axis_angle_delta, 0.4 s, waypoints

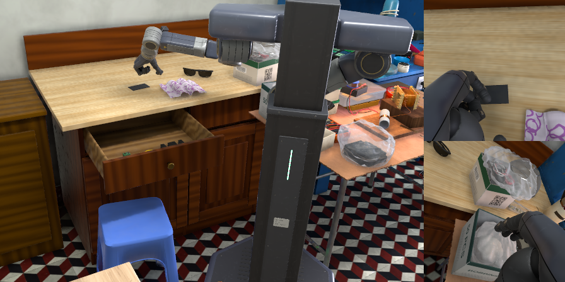R 423 38 337, 2 6 -100, 95 30 4, 96, tips 15 -12 123, 21 106 124, 4 106 125, -13 107 122, -28 104 102. L 441 585 249, 36 -28 -89, -39 -91 12, 31, tips 15 -15 108, 16 -79 108, 6 -43 74, -10 -40 66, -21 -39 59. Camera -1318 58 938, 87 13 -48, 17 -98 5

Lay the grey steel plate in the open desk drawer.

right position: 0.0 0.0 -0.1; rotation: 0.38 -0.86 -0.33 0.1
left position: 4.0 6.8 -5.9; rotation: 0.25 -0.25 -0.93 20.4; thumb: 0.0 0.0 0.0; index: -0.1 0.0 0.0; middle: 0.0 0.0 0.0; ring: 0.0 0.0 0.0; little: 0.0 0.0 0.0
